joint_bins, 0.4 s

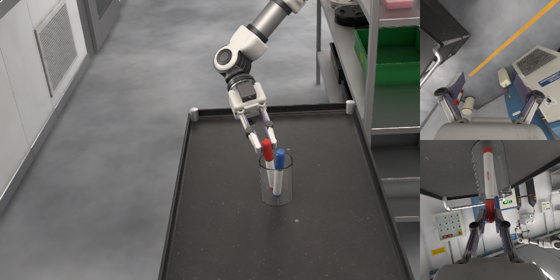R joints 126 53 71 34 -68 -117, 590 -477 983, 38 80 -46, -86 49 14, 19. L joints 134 0 51 0 -83 0, 680 247 1177, 0 0 -100, 0 100 0, 96. Torso joints 653. Camera 1316 248 1613, -54 -67 -51, -74 66 -8

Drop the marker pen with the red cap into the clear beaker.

127 128 128 127 128 129 2 128 128 128 128 128 128 255 128
